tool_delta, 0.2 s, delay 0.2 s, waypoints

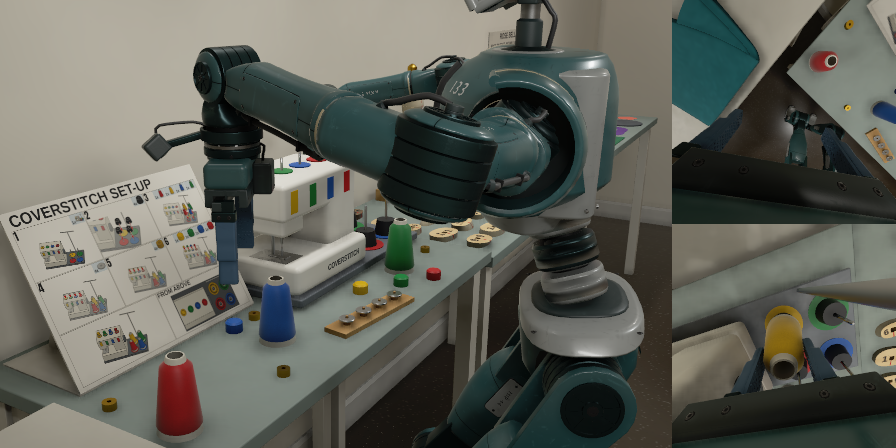R -25 454 1761, 0 100 0, 59 0 81, 51. L -116 302 855, 1 100 1, 4 -1 100, 110. Base. Camera 599, 0 30 96, 100 0 0

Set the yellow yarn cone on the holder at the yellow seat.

R500500536500500500512 L500501500 B500500500
